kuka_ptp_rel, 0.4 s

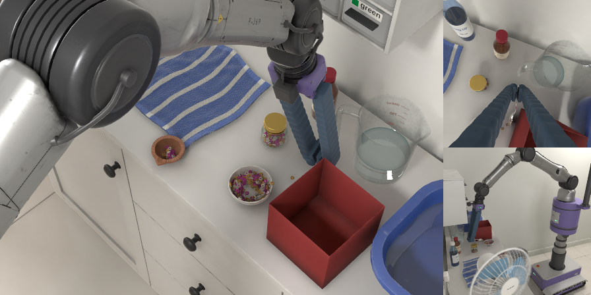R joints -5 60 70 -11 37 3, 1000 35 57, 24 -9 -97, 14 -98 13, 0. Torso joints 237. Camera 293 -381 1191, 42 40 -81, 68 -74 -1

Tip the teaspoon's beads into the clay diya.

PTP_REL {A1 0.30, A2 -0.17, A3 0.40, A4 0.05, A5 -0.28, A6 -0.30}
GRIP(0.2)
